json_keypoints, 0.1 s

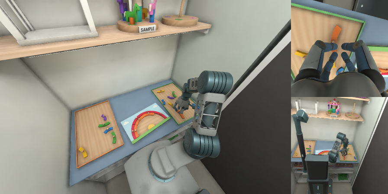R 337 -371 70, 0 1 -100, 55 84 1, 23, tips 0 -21 158, 21 0 157, 0 21 157, -21 0 157. Base. Camera 12 127 785, 62 -30 -73, -44 -90 0
{"arm": {"points": [337.0, -372.4, 190.2, 325.5, -389.2, 70.0, 349.0, -353.2, 70.4], "thumb": [0.0, -21.0, 157.7], "index": [21.2, 0.0, 157.2], "middle": [0.0, 21.0, 157.2], "ring": [-21.2, 0.0, 157.4]}, "base": [0.0, 0.0, 0.000]}

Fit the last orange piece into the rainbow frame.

{"arm": {"points": [328.0, -390.5, 186.6, 313.3, -406.6, 66.5, 342.5, -373.8, 66.6], "index": [21.1, 0.0, 157.3], "middle": [0.0, 22.2, 156.6], "ring": [-22.5, 0.0, 156.7]}}
